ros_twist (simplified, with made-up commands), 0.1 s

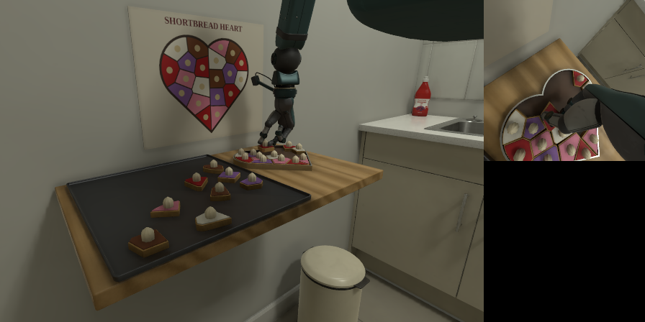R 511 -201 44, 2 60 -80, -3 -80 -60, 0, tips 47 35 121, 20 44 118, 5 40 64. Base. Camera 26 406 234, 68 -68 -30, -71 -71 -1

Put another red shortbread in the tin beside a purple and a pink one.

twist: {linear: {x: 0.000, y: 0.001, z: -0.046}, angular: {x: 0.00, y: 0.00, z: 0.00}}
gripper: {position: 0.000}
thumb: {thumb_x: 0.000, thumb_y: 0.000, thumb_z: 0.000}
index: {index_x: 0.000, index_y: 0.000, index_z: 0.000}
middle: {middle_x: 0.000, middle_y: 0.000, middle_z: 0.000}
cmd_vel: {linear: {x: 0.000, y: 0.000}, angular: {z: 0.00}}
